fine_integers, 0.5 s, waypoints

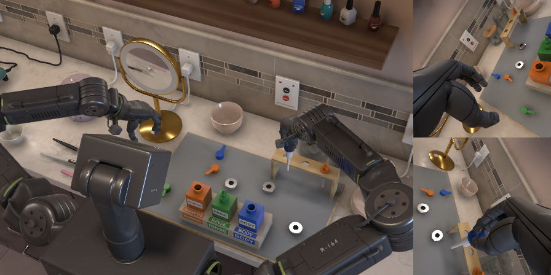R 554 -113 1107, 1 0 -100, 73 69 1, 7, tips 13 30 104, 20 49 105, 5 51 105, -9 34 49, -18 34 44. L 424 218 1129, 0 0 -100, -86 50 0, 44, tips 13 -11 105, 20 -67 106, 5 -67 105, -8 -34 56, -18 -33 49. Base. Camera -331 -415 2192, 57 34 -75, 46 -89 -6
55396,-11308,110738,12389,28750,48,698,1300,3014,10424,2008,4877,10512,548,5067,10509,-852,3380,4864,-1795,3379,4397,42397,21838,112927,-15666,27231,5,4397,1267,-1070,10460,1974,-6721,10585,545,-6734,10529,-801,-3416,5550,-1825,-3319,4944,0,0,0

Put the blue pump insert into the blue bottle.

44103,-7541,110514,7666,30443,-77,0,1387,3813,10099,1904,4396,10348,518,4609,10280,-850,3479,4765,-1793,3477,4298,42410,21849,112945,-15664,27224,4,4430,1278,-1018,10455,1969,-6715,10587,549,-6729,10533,-800,-3418,5562,-1813,-3320,4950,5,-7,0
